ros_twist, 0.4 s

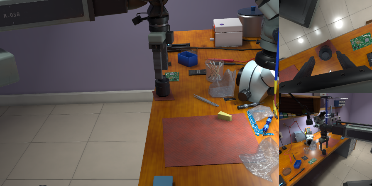R 573 -296 852, 0 0 -100, 81 58 0, 72. Camera -205 -1208 1327, 54 73 -42, 78 -62 -9

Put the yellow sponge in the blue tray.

twist: {linear: {x: 0.000, y: 0.000, z: 0.003}, angular: {x: 0.00, y: 0.00, z: 0.00}}
gripper: {position: 0.072}
